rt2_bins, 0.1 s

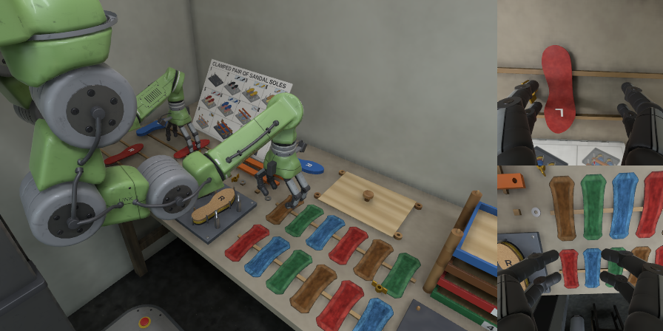R 468 -264 125, 1 0 -100, -1 -100 0, 57, tips 18 -36 138, 18 37 137, -18 37 137, -18 -37 137. L 562 287 31, 1 0 -100, -2 100 0, 122, tips 19 69 147, 18 -69 147, -18 -69 147, -18 69 147. Base. Camera -74 -647 709, 59 55 -59, 67 -74 -1

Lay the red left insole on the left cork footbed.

0 128 128 128 128 128 128 140 128 128 128 128 128 128 128 128 128 128 128 128 128 128 126 128 128 128 4 128 127 128 128 128 128 128 128 128 128 128 128 128 128 128
